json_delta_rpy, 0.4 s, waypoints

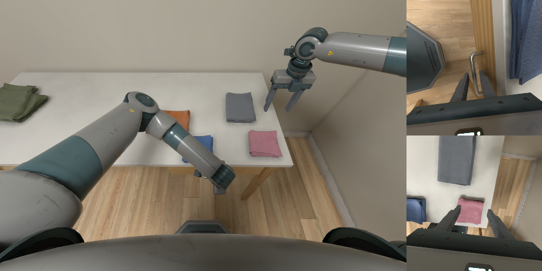R 605 -312 1002, 0 0 -100, -3 -100 0, 80. L 402 -65 730, 32 0 -95, 95 0 32, 31. Base. Head 0 55. Camera 128 -3 1489, 57 0 -82, 0 -100 0

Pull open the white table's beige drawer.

{"right": {"position": {"x": -0.1, "y": 0.0, "z": 0.1}}, "left": {"position": {"x": 1.3, "y": 0.2, "z": -4.8}, "rotation": {"roll": 0.0, "pitch": -0.1, "yaw": 0.0}}, "base": {"forward": -0.1, "left": 0.0, "turn_left": 0.0}, "head": {"pan": 0.0, "tilt": -0.1}}
